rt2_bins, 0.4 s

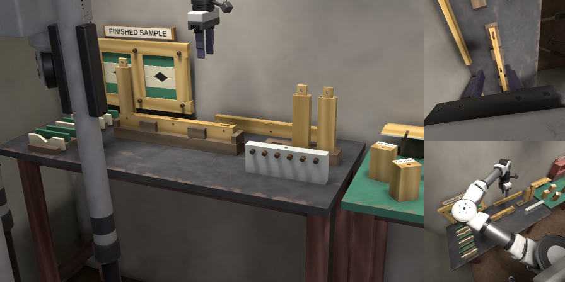R 715 -103 299, 0 1 -100, -100 0 0, 45. Base. Camera -643 -821 630, 82 43 -37, 45 -89 -4

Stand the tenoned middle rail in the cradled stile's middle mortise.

0 133 55 121 128 128 128 150 128 128 128
